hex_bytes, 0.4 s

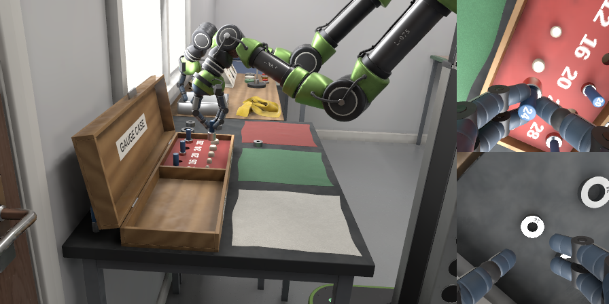R -129 357 1440, 0 100 -1, 78 -1 -63, 30, tips 0 -24 146, 12 23 147, -12 23 147. L -41 346 1103, 6 100 1, -96 6 -29, 2, tips 0 10 144, 12 -11 146, -12 -9 146. Base. Camera 464, 1 36 93, 100 -3 0

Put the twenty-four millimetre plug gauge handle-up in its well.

800800800800800800C468008008008008008008008008006309F281780F7FA801FFF800800800800800800800800800800800800
